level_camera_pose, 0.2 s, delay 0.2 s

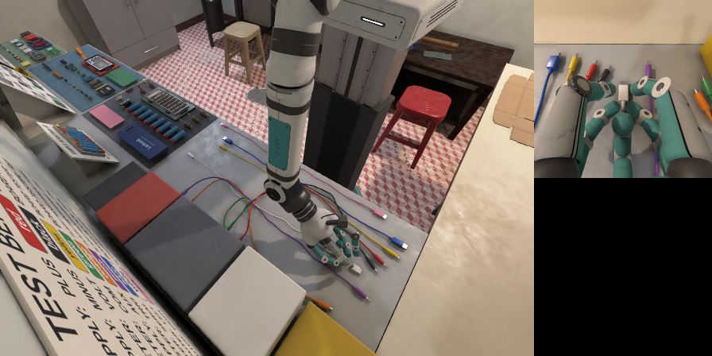R 181 641 220, 64 58 -51, -73 66 -17, 25, tips 0 -29 146, 28 -9 147, 7 10 146, 12 -17 93, -11 -4 146. Base. Camera 669, -2 80 60, 100 3 0
R545660305564558449427566483025t500500500i500500500m500500500r500500500l500500500 B500500500

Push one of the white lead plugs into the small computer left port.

R547664304563558449426566484025
